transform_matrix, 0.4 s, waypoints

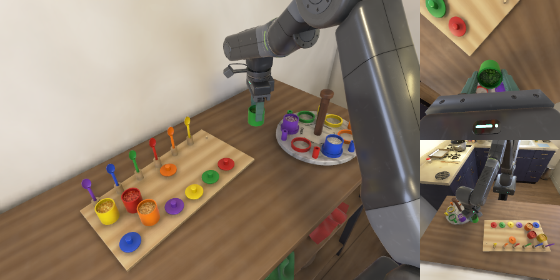R 649 -159 140, 0 0 -100, 90 -44 0, 51. Base. Camera 99 313 631, 68 -36 -64, -52 -85 -7
matrix: 0.436 0.900 -0.002 0.649 0.900 -0.436 0.003 -0.159 0.002 -0.003 -1.000 0.140; gripper: 0.051
base: 0.000 0.000 0.000

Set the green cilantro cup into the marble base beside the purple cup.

matrix: 0.436 0.900 -0.001 0.644 0.900 -0.436 -0.002 -0.307 -0.002 -0.001 -1.000 0.139; gripper: 0.050
